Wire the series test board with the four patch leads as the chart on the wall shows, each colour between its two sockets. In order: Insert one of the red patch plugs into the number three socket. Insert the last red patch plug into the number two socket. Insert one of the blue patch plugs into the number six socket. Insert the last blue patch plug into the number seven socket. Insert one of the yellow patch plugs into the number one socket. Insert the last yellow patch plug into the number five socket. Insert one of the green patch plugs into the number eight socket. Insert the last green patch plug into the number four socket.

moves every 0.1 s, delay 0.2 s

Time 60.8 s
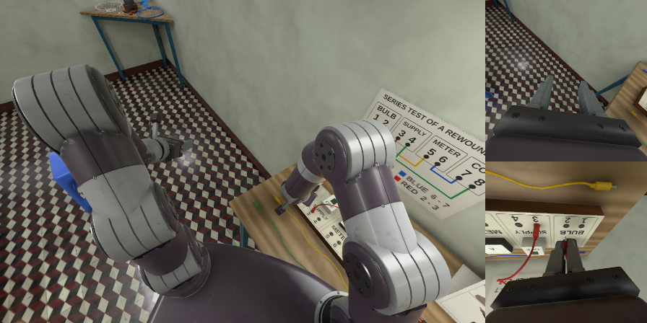C553 R561671346539583541427500569010e544557300 L449632376524560576595500470050e452538301

hold
hold
hold
hold
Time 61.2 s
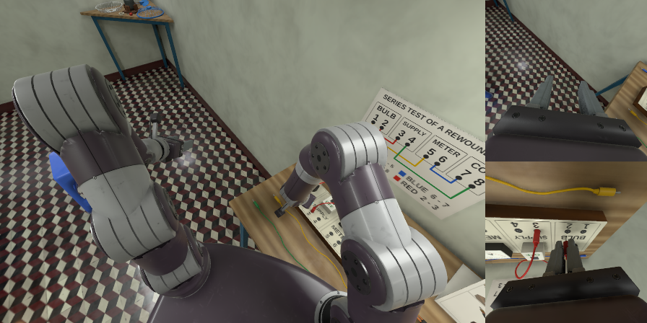C553 R561673346539583541427500568010e543560303 L448632376524560576595500470050e452538301

hold
R501499499
hold
hold
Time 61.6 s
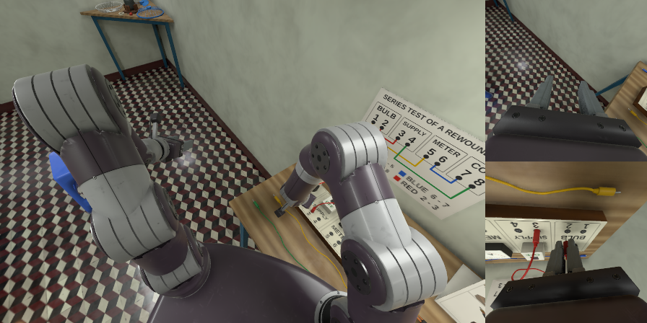C553 R561673346539583541427500569010e543559303 L448632376524560576595500470050e452538301

hold
hold
hold
hold
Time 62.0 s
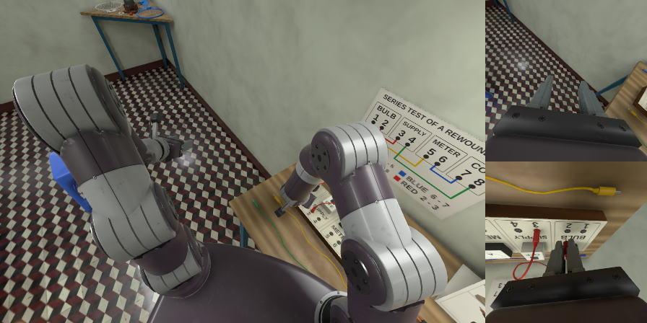C553 R561673346539583541427500569010e543559303 L448632376524560576595500470050e452538301

hold
hold
R500501501
R499503502
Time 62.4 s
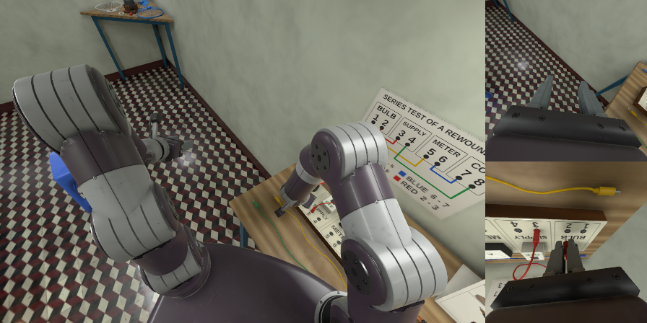C553 R561673346539583541427500569010e543559303 L448632376524560576595500470050e452538301

R498503502
R499503501
R500503500
R500502499
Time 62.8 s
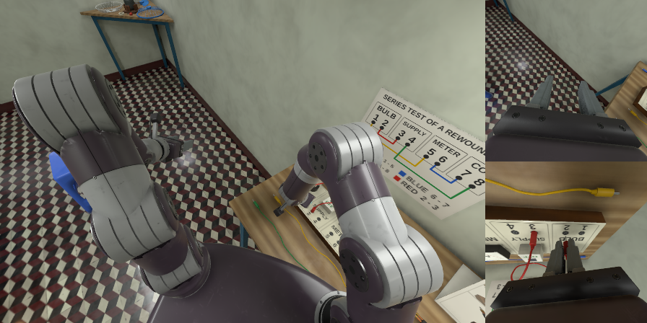C553 R561675347539583541427500569010e543561304 L448632376524560576595500470050e452538301

R500502499
R501502499
R501502499
R500502499
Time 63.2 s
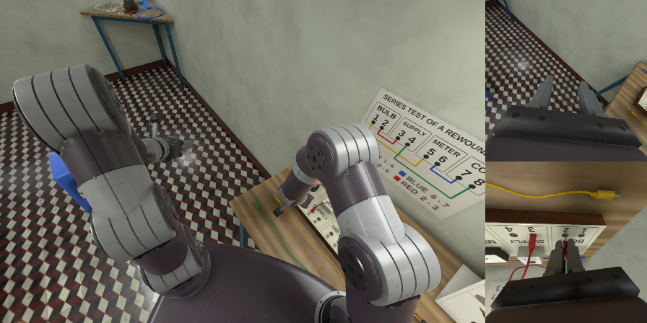C553 R560676347539583541427500569010e542562305 L448632376524560576595500470050e452538301

R500503498
R501504498
R501506499
R500506499
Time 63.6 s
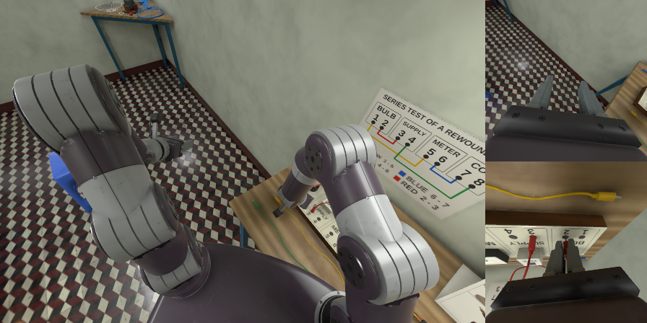C553 R561678347539582541427500569010e542563305 L448632376524560576595500470050e452538301

R500506499
R501506499500500501500
R501508499
hold
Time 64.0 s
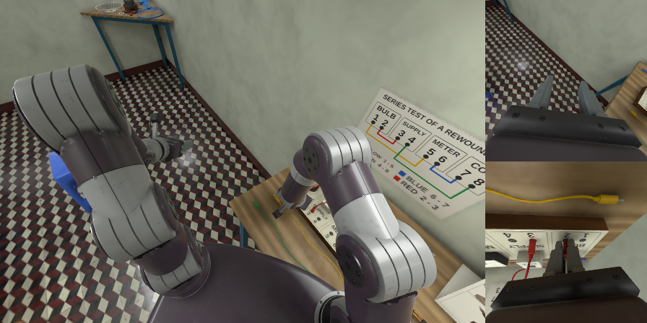C553 R561679348539582542427500569010e542565306 L449632377524560576595500470050e452538302

hold
hold
R501502499499500501514
R500497498499500501510
